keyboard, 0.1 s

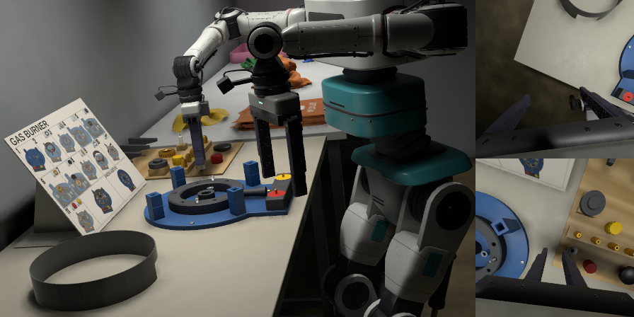R -179 531 1903, 0 100 -2, 3 2 100, 38. L 29 410 1249, 0 100 0, -36 0 93, 128. Base. Camera 587, -4 28 96, 99 14 0

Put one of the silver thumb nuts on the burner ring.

R> a2 f1 w13 q3
